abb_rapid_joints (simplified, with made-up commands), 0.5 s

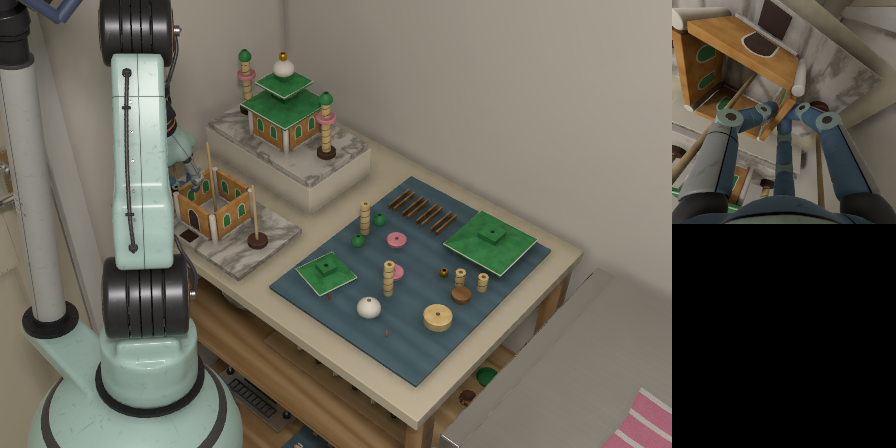R joints -55 26 112 -33 37 -12, 301 363 83, 23 -6 -97, -5 100 -7, 5, tips 0 -16 147, 7 4 147, -7 4 147. Torso joints 279. Base. Camera -419 -787 1180, 52 53 -67, 71 -70 0
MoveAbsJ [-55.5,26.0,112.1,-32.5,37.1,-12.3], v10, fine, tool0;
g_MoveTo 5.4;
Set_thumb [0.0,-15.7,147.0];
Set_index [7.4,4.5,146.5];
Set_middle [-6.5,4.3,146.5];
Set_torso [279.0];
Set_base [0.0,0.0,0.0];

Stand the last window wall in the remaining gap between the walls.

MoveAbsJ [-55.4,26.6,112.2,-33.0,36.4,-11.8], v10, fine, tool0;
g_MoveTo 8.3;
Set_thumb [0.0,-17.8,147.0];
Set_index [9.3,6.0,146.5];
Set_middle [-8.8,5.5,146.8];
Set_base [0.1,0.0,0.0];
